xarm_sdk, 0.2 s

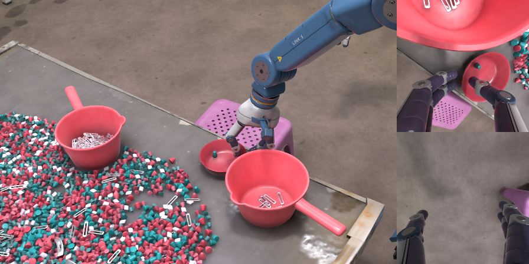R 659 -225 22, 0 0 -100, 0 100 0, 126, tips 0 -75 146, 12 74 147, -12 74 147. L 618 399 32, 19 18 -96, 69 67 26, 20, tips 0 19 146, 12 -18 147, -12 -18 147. Camera 89 1127 891, 51 -55 -66, -78 -62 -8
right.set_servo_cartesian([659.0, -225.2, 22.2, -180.0, -0.2, 180.0])
right.set_gripper_position(850)
right.move_thumb(0.0, -74.9, 145.6)
right.move_index(11.5, 73.6, 146.7)
right.move_middle(-11.5, 73.6, 146.7)
left.set_servo_cartesian([617.7, 398.8, 32.3, 164.7, 0.0, 134.2])
left.set_gripper_position(136)
left.move_thumb(0.0, 19.3, 145.6)
left.move_index(11.5, -18.0, 146.6)
left.move_middle(-11.5, -18.0, 146.6)

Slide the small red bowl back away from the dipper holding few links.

right.set_servo_cartesian([659.0, -225.3, 22.2, -180.0, -0.1, 180.0])
left.set_servo_cartesian([618.7, 399.3, 30.5, 164.6, 0.0, 134.2])
left.set_gripper_position(137)
left.move_thumb(0.0, 19.6, 145.6)
left.move_index(11.5, -18.4, 146.5)
left.move_middle(-11.5, -17.7, 146.5)
